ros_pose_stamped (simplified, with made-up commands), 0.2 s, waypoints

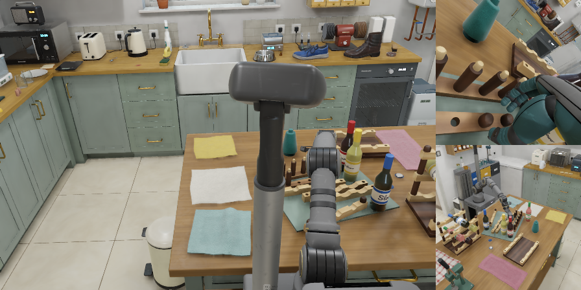R 650 -156 88, 0 1 -100, 92 -40 0, 34, tips 13 16 104, 20 62 105, 6 62 105. Base. Camera -539 232 908, 86 2 -51, 0 -100 -4
pose: {position: {x: 0.6502, y: -0.1561, z: 0.0882}, orientation: {x: -0.836, y: -0.548, z: -0.003, w: 0.002}}
gripper: {position: 0.0337}
thumb: {thumb_x: 0.0126, thumb_y: 0.0162, thumb_z: 0.1044}
index: {index_x: 0.0199, index_y: 0.0624, index_z: 0.1054}
middle: {middle_x: 0.0057, middle_y: 0.0625, middle_z: 0.1055}
base: {forward: 0.0000, left: 0.0000, turn_left: 0.000}

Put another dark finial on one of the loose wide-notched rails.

pose: {position: {x: 0.6601, y: -0.1604, z: 0.0703}, orientation: {x: -0.845, y: -0.534, z: -0.004, w: -0.002}}
gripper: {position: 0.0336}
thumb: {thumb_x: 0.0129, thumb_y: 0.0154, thumb_z: 0.1046}
index: {index_x: 0.0199, index_y: 0.0625, index_z: 0.1054}
middle: {middle_x: 0.0057, middle_y: 0.0624, middle_z: 0.1055}
